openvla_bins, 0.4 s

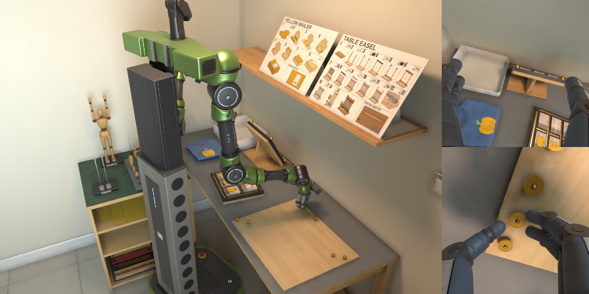R 429 297 1911, 4 87 50, -60 42 -68, 24, tips 0 -21 145, 12 21 146, -12 20 146. L -27 -370 2139, 76 26 59, 52 32 -80, 126, tips 0 75 145, 12 -74 147, -12 -74 147. Base. Camera 1268, -3 -86 -50

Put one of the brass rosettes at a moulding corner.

128 132 130 128 128 128 53 128 125 129 128 130 129 128 131 129 128 128 128 128 128 128 255 128 128 128 128 128 128 128 128 128 128 128 128
